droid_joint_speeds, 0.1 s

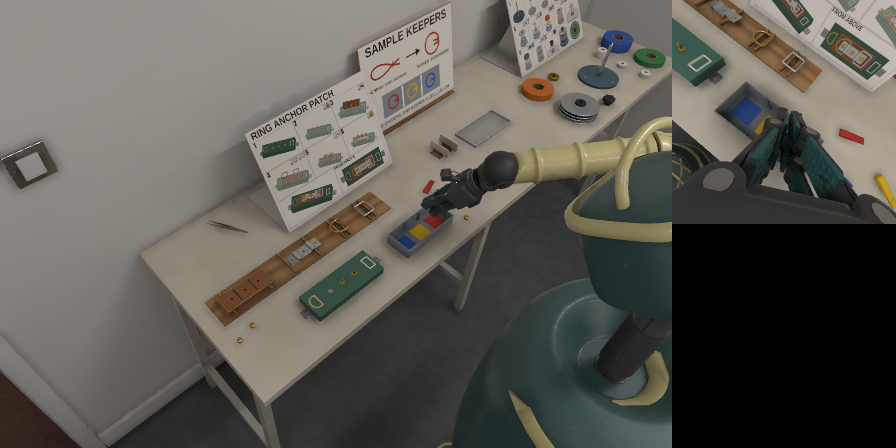R joints 162 89 5 135 -118 -47 32, 594 -377 904, 56 23 -80, 38 -92 0, 3. Torso joints 628. Camera 68 470 1943, 48 -45 -75, -69 -73 0

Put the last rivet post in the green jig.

[-0.32, -0.34, 0.12, -0.02, 0.00, 0.42, 0.03, 1.00, 0.010]
